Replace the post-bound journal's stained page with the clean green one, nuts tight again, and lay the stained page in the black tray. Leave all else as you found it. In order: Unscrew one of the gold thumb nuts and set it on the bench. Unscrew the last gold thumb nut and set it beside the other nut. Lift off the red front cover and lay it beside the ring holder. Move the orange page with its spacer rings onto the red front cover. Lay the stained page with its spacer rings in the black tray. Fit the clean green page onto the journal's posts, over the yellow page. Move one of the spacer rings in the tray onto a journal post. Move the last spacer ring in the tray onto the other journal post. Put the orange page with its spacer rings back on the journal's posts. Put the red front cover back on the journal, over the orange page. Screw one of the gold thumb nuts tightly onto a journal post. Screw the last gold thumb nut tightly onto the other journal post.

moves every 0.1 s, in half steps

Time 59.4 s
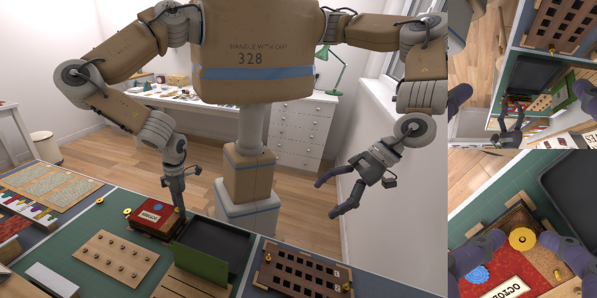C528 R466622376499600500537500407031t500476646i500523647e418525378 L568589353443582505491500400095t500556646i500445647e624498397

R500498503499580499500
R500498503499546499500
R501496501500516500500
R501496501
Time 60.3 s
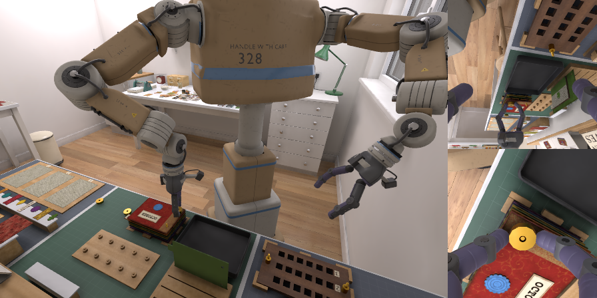C528 R465622376499600500509500400023t500480646i500520647e418526379 L568589353443582505491500400095t500556646i500445647e624498397

R503496503500484500500t500499500i500499500
R501498501500466500500t500503499i500493498
R500498503500446500500t500508497i500487495e504492490
R500496503500422500500t500511496i500484493
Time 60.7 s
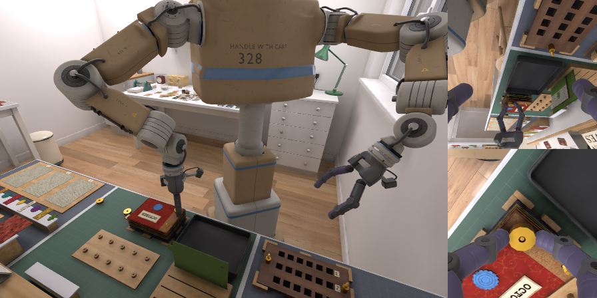C528 R465622376500600500528500404022t500480646i500518647e418525378 L568589353443582505491500400095t500556646i500445647e624498397

R500496503500400500500
R500496503500390500500t500510497i500484494
R502496504499388501500
R502496504499390501500
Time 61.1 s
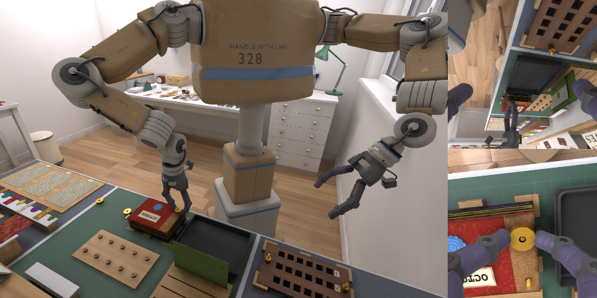C528 R465622376500600499590500457019t500482646i500518646e418524377 L568589353443582505491500400095t500556646i500445647e624498397

R500496503500388500500e508490488
R500496503500388500500
R500496503500388500500
R500496503499388501500
